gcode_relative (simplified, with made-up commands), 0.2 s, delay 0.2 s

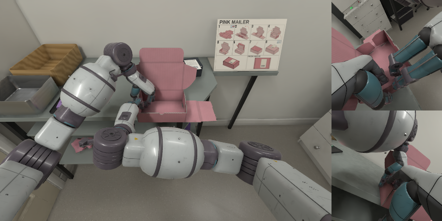R 643 132 41, 48 -8 -87, 86 -15 49, 112, tips 22 -6 154, 34 132 152, 6 122 154. L 755 118 30, 1 24 -97, -3 97 24, 6, tips 22 -42 153, 30 -68 153, 6 -70 153. Base. Head 0 46. Camera 227 0 528, 70 0 -72, 0 -100 0

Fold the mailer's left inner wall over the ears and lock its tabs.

T1 G91 G1 X0.0 Y0.0 Z0.0 A0.0 B0.0 C0.0 S96.8
T1 M100 (index) -0.2 -4.1 -1.0
T2 G91 G1 X0.0 Y0.0 Z0.0 A0.0 B0.0 C0.0 S0.0
T2 M100 (thumb) 0.1 0.8 0.9
